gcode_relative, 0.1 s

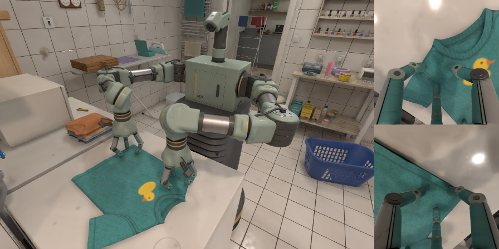R 514 -134 875, 0 -1 -100, -100 7 0, 50, tips 0 -33 146, 29 16 146, -29 16 146. L 534 123 877, 0 0 -100, 100 -8 0, 50, tips 0 33 147, 28 -16 147, -28 -16 147. Base. Camera 905 396 1368, -73 -46 -51, -55 83 2

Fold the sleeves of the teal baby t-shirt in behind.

T1 G91 G1 X-1.0 Y0.0 Z-1.9 A0.0 B0.0 C0.0 S50.5
T2 G91 G1 X0.0 Y0.0 Z-1.1 A0.0 B0.0 C0.0 S49.5
